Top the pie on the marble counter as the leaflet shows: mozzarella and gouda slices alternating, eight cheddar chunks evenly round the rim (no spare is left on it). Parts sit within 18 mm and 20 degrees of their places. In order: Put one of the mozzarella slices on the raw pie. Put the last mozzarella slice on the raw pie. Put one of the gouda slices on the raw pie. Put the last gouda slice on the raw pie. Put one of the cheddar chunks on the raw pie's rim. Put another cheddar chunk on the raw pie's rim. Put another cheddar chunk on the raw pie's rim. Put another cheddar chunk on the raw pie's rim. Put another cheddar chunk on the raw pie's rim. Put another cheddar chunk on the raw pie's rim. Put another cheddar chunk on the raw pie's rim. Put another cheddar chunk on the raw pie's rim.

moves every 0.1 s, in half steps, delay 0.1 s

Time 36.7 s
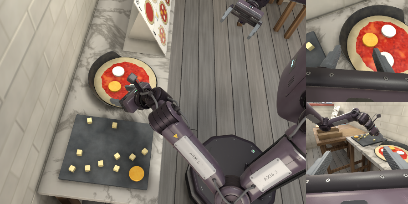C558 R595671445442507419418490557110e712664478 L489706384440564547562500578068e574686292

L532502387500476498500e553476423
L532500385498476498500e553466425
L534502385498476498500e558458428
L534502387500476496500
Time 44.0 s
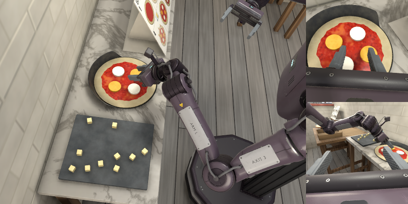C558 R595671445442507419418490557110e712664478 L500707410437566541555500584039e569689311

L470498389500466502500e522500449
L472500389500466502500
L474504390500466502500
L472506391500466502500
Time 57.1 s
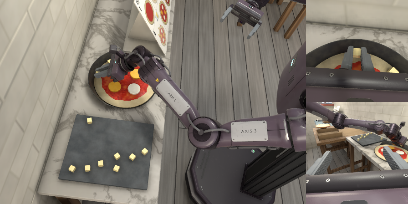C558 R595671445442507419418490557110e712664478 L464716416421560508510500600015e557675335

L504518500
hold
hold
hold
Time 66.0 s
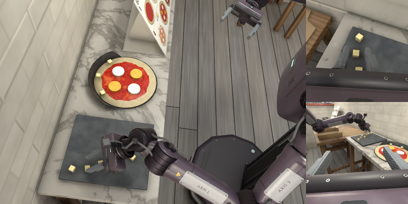C558 R594671445442507419418490557110e712664478 L468710322425565486482500598032e585689284

L487542496500504500486
L489540495
L496524497
L500510498
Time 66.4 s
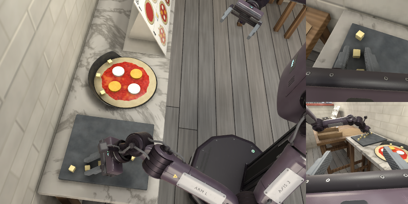C558 R594671445442507419418490557110e712664478 L466717321425565487484500599026e585687283

hold
hold
L502498500500502500494
hold
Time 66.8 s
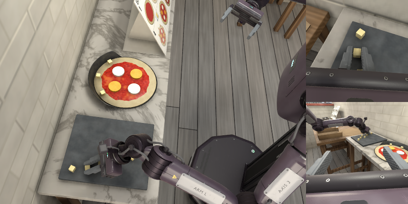C558 R595671445442507419418490557110e712664478 L466719321425565487484500599018e585687283

L502494500
L502470500e497508510
L502448500500500500496
L502458500
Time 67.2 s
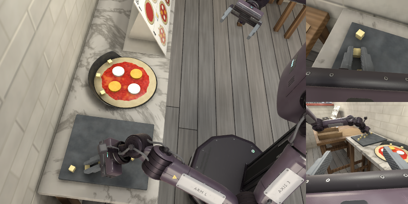C558 R594671444442507419418490557110e712664478 L466716321425565488485500599016e585688283

hold
hold
hold
hold
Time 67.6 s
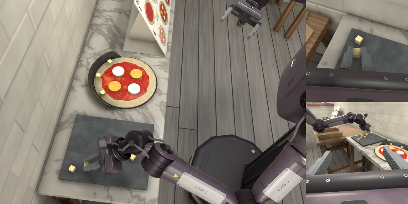C558 R594671445442507419418490557110e712664478 L466711321425565488485500599015e584689285

L511488527
L523478558500504500500
L530476581500510500500
L534480595500514500500
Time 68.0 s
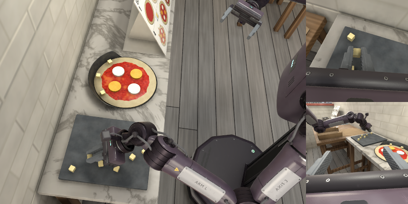C558 R594671444442507419418490557110e712664478 L469708329425565490487500599015e583689286

L537488600500516500500e494514531
L539494600502516500500
L539498600502516500500
L536500598500516500500
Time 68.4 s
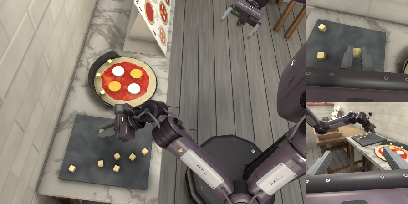C558 R595671445442507419418490557110e712664478 L476706351424565499498500600015e582692292

L537500600500516500500
L537502600500516500500
L536514596500516500500
L533526589502514498500
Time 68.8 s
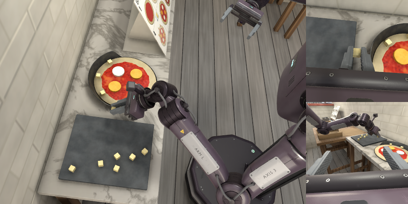C558 R595671445442507419418490557110e712664478 L484707374424565507510501599015e577692298

L526540565502510498500e486496518
L517548542500506500500e489494505
L510544519
L505532505502502500510
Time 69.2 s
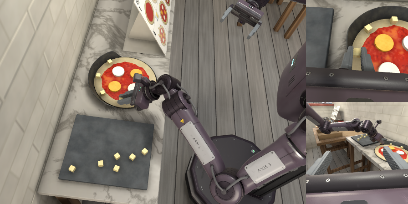C558 R595671445442507419418490557110e712664478 L489716387425566512517501599015e574690302

L502518500
L502506500500500500500
hold
hold
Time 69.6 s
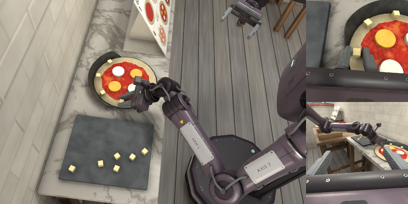C558 R595671445442507419418490557110e712664478 L489720388426566513517500599025e573689301

hold
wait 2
L503468494
L506440485500500500507
L507438459500504500500
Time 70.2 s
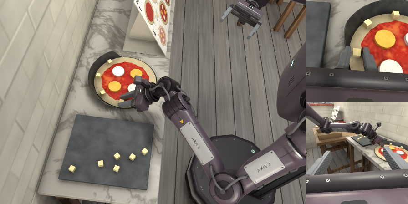C558 R594671445442507419418490557110e712664478 L489717387426566513517500599025e573690301

L507452429500508500500
L505470407500508500500
L504486399500510498500e564530478
L504496399500510498500e560526482
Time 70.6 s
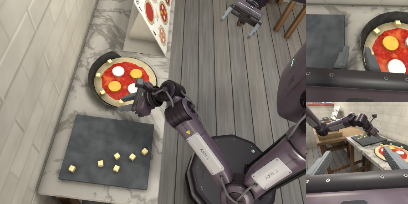C558 R595671445442507419418490557110e712664478 L491707374426566516521500598032e583695297

L504500401500510500500e550516480
L502500399500510500500e539504473
L504500399500510498500e530494468
L504504399500510498500e527488460
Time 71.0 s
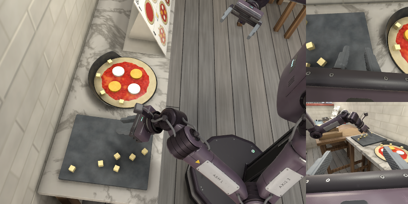C558 R595671445442507419418490557110e712664478 L491707352428566522530500596032e595699292

L504508401500510498500e527486458
L505510409498510498500e526486465
L504512421498508500500
L503510439500504500500
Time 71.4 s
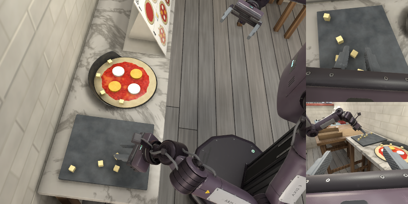C558 R595671444442507419418490557110e712664478 L492708331431567528537500593032e602696283

L503508457
L501504478
hold
hold
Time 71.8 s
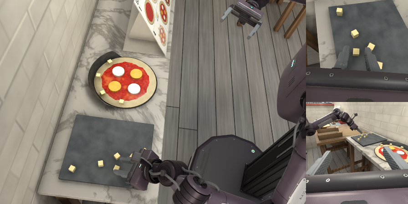C558 R594671444442507419418490557110e712664478 L492710321432567529539500592032e605694280

hold
L494520503500498500500
L489542505500496500486
L490540503
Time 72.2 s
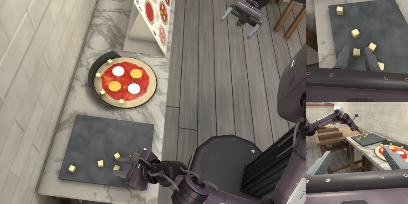C558 R595671445442507419418490557110e712664478 L491713321432567528538500592032e605695280

L496526500
L500512500e503506510
hold
hold
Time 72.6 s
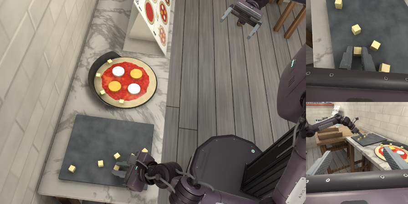C558 R594671444442507419418490557110e712664478 L490719322431567528537500593018e607696282

L502498500500500500494
hold
L500494500
L502470500
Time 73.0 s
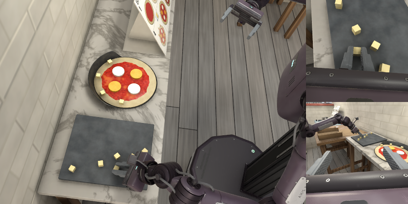C558 R594671445442507419418490557110e712664478 L490719322431567528537500593016e607696282

L502448500500500500496
L502460500
L502484500
hold
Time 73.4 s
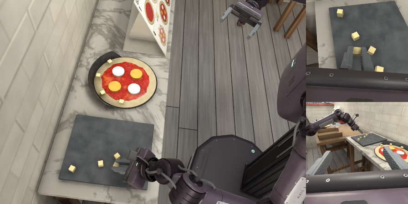C558 R595671445442507419418490557110e712664478 L490711322431567528537500593015e603695281

hold
L510488529500502500500
L520478562500508500500e484508514
L527476587500516502500e478508521
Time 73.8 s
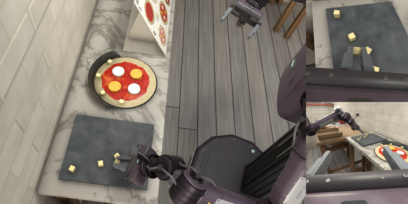C558 R594671444442507419418490557110e712664478 L491710326432567529539500592015e603695281

L531482601500520500500e474506521
L531488607500524500500e473506524
L531494605500526500500e473508528
L533498605500524500500e474508531
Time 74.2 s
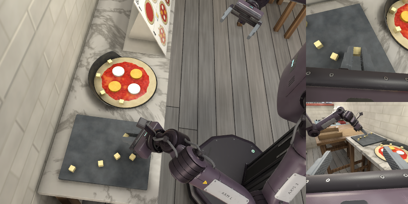C558 R594671445442507419418490557110e712664478 L497706348437567539553500585015e598696286

L533498607502524500500e472508536
L533498607502524500500e471508540
L533502605500524500500e473508542
L533512601500524500500e479510543
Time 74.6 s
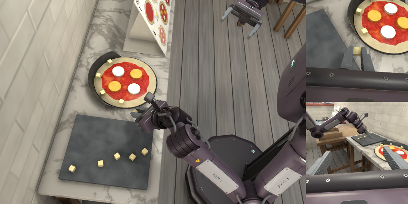C558 R595671445442507419418490557110e712664478 L504707372445567549567500574015e592698294

L530524595500524500500e489512540
L523540572502516500500e505514528
L516550544502508500500e518512512
L509546521e520510502
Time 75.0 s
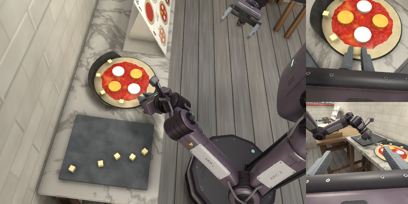C558 R594671445442507419418490557110e712664478 L510714391453568557577500564015e589700302

L505534507500502502510
L502518502
hold
hold
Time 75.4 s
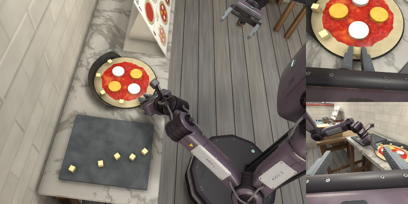C558 R595671445442507419418490557110e712664478 L510720393453567557578500563019e593702301

hold
hold
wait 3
L503470494
L506442483500498500507
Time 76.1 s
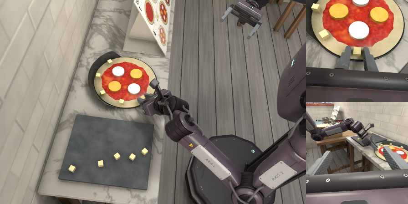C558 R595671445442507419418490557110e712664478 L510719393454567557578500563025e593702301

L507438455500496500500e485492494
L507450427500496498500e497490474
L509470408500494498500e510484452
L508486400500492498500e520470421
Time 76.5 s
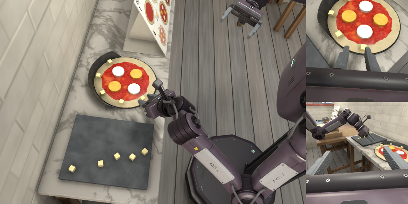C558 R595671445442507419418490557110e712664478 L511707382452567556576500565032e590700299

L508498398500492498500
L507500396498492500500
L508504398498492500500
L508508402500492498500
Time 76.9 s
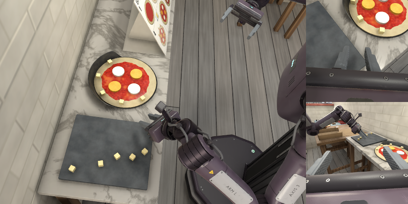C558 R595671444442507419418490557110e712664478 L513707359449568552572500570032e598694283

L507512408500494498500e551476455
L506514421498494500500e545476460
L505512439
L505508457500498500500
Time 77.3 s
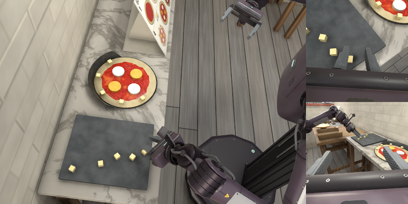C558 R595671444442507419418490557110e712664478 L514709341447569550568500573032e610690273

L503504477
hold
hold
L495522505
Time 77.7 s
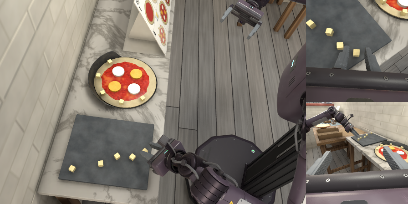C558 R594671445442507419418490557110e712664478 L514710337447569550568500573032e613689272

L489542509500502500486
L491540509
L497526504
hold
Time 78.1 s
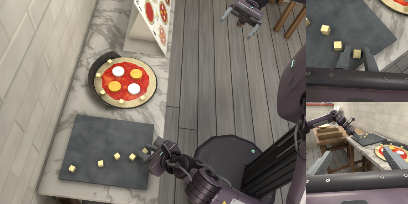C558 R594671445442507419418490557110e712664478 L512718338447569550569500573020e613691273

L504502500
hold
L502500500500500500494
hold
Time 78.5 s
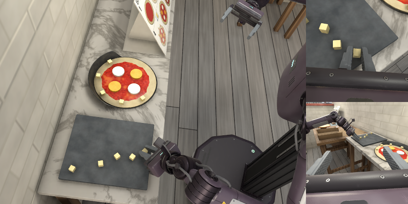C558 R595671445442507419418490557110e712664478 L512719338447569550569500573016e614691274

L500494500
L500470498
L502448498500500500496
L504460500
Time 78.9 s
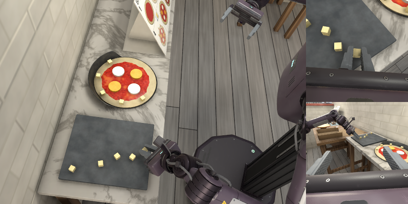C558 R594671445442507419418490557110e712664478 L512715338447569550569500573015e613690273

L502484500
hold
hold
L505490528500496500500e489508511
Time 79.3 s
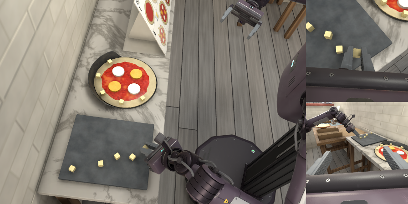C558 R594671445442507419418490557110e712664478 L512711338447569550569500573015e611689272

L507480556500492502500
L508478578500484502500
L509480590500476500500
L512486593500474500500e452528550
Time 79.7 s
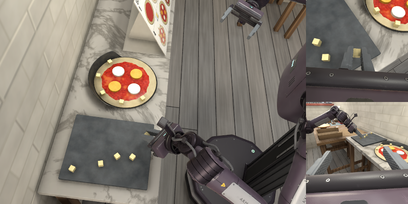C558 R595671444442507419418490557110e712664478 L513708352443569545562500579015e606691275

L512492593502474502500e460536567
L512496595502474502500e463536573
L510498594500474502500e460526569
L510498594500474502500
